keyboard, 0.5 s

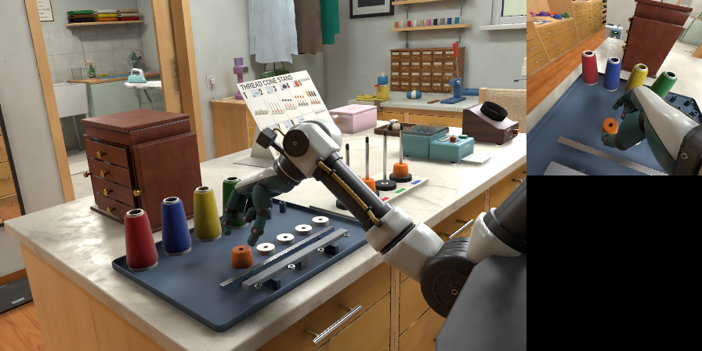R -67 350 796, -35 88 -32, -68 0 74, 34, tips 15 13 124, 16 81 125, 6 44 74, -10 40 66, -21 39 59. Base. Camera 416, -2 29 96, 100 7 0

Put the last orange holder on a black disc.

> d1 f22
